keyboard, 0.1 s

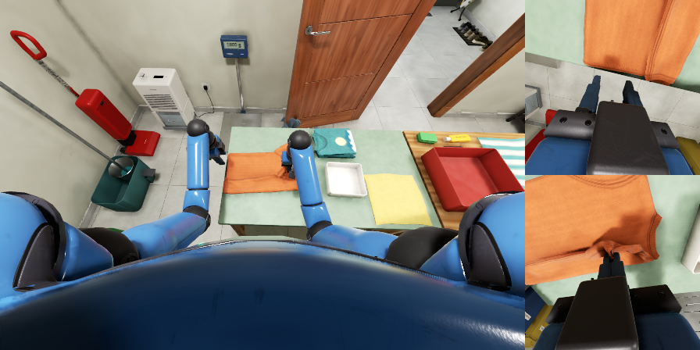R 125 706 388, 0 100 6, 100 0 0, 4. L -193 712 453, 17 98 9, 1 9 -100, 43. Base. Head 0 63. Camera 1624, 0 89 45, 100 0 0

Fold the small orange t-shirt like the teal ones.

R> r4 s9 i2 z2
